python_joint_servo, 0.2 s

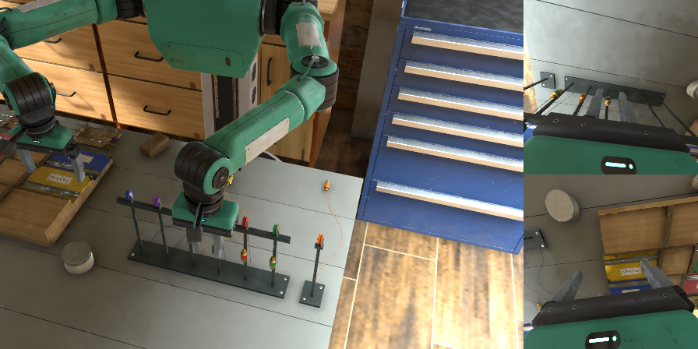R joints 93 33 -84 84 -88 98 -129, 668 -184 139, 0 0 -100, 0 -100 0, 110. L joints 97 17 -91 42 -87 94 -158, 808 214 152, 2 0 -100, -5 -100 0, 30. Torso joints 517. Camera 1404 437 957, -71 -14 -69, -22 98 2
right.servo_j([1.625, 0.582, -1.463, 1.459, -1.543, 1.712, -2.260])
right.gripper.move(0.110)
left.servo_j([1.700, 0.302, -1.596, 0.732, -1.510, 1.649, -2.759])
left.gripper.move(0.030)
torso.move(0.517)

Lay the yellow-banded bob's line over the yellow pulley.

left.servo_j([1.768, 0.320, -1.582, 0.771, -1.505, 1.690, -2.642])
